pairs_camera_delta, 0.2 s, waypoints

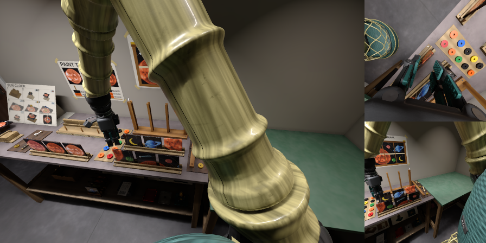R -334 88 686, -3 80 60, -33 -57 75, 34. Base. Head -38 37. Camera 661, 0 -80 -60

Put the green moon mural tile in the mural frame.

position x=+0 y=+8 z=+8 rotation rx=+0.0 ry=+7.0 rz=+5.3 | base forward=+0 left=+0 turn_left=+0.0
